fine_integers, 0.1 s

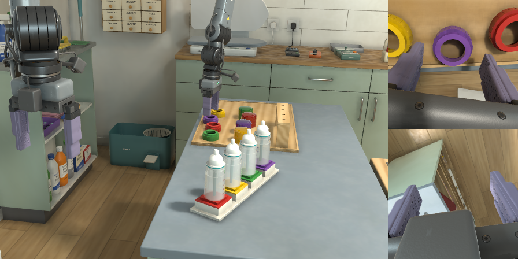R 369 -436 282, 0 0 -100, -94 -35 0, 94. L 50 488 61, 0 0 -100, 29 -96 0, 74. Base. Camera 1056 -884 605, -58 74 -35, 78 63 2
36925,-43626,28166,25745,-17961,-46,9400,5024,48822,6057,31062,4607,-31,7414,0,0,0

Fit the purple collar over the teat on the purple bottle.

36918,-43617,28184,25750,-17964,-52,9400,5011,48831,3722,31078,4606,-31,7414,3,19,0
